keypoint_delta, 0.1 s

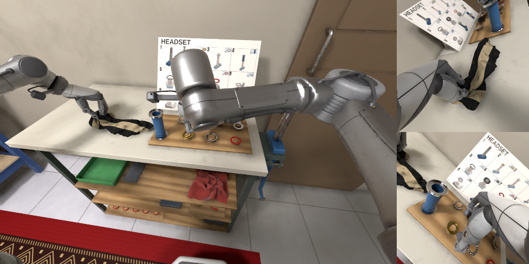R -36 317 391, 0 100 0, -8 0 100, 31, tips 14 18 122, 16 83 124, 7 47 80, -11 44 71. L -401 365 494, 0 100 0, -82 0 -57, 0, tips 18 -48 134, 28 -57 136, 7 -56 137, -11 -52 132. Base. Head 5 42. Camera 392, 0 67 74, 100 0 0

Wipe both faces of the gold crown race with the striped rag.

R499515502501499496500499504t500500500i500500500m500500499r500500500 L500500500496500498504500503t502481492i493517493m499510495r500499500 B500500500
